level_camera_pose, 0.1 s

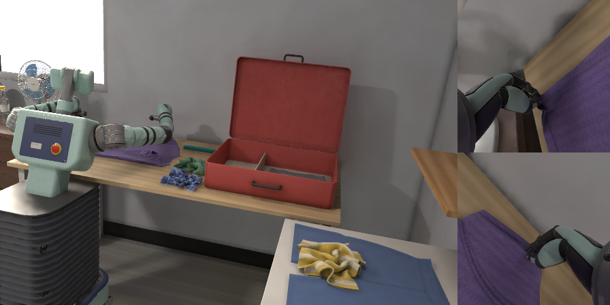R -303 708 2382, 0 100 0, 25 0 97, 0, tips 13 38 102, 18 45 105, 3 44 104. L -825 719 2438, 0 100 0, -8 0 -100, 0, tips 16 -41 102, 20 -49 106, 4 -41 102. Base. Camera 748, 2 31 95, 100 -8 0
R424677846500600500525500597000t500500500i500500500m500500500 L294680860500600500492500400000t500500500i500500500m500500500 B500500500

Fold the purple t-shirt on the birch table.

R424675845t504521489i498483492m501493496 L294679859t501481489i496521490m500502499
